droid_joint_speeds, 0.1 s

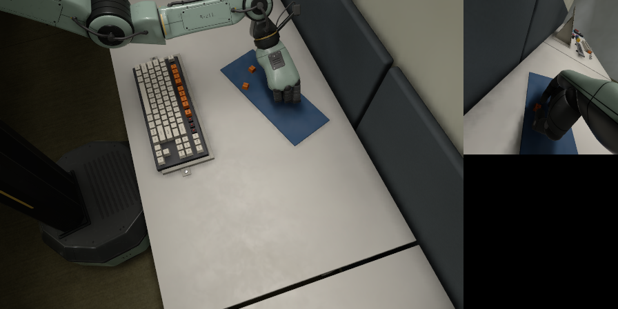R joints 15 44 46 -36 -79 92, 745 -296 820, 18 -1 -98, -17 -98 -2, 6, tips 22 38 129, 24 75 130, 8 52 89, -13 48 80. Torso joints 632. Camera 370 -762 1620, 16 41 -90, 89 -46 -5

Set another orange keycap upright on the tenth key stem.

[0.01, 0.02, -0.15, -0.02, 0.11, 0.07, 0.96, 0.000, 0.015, -0.005, 0.003, -0.026, -0.008, 0.000, 0.000, 0.000, 0.000, 0.000, 0.000, 0.000]
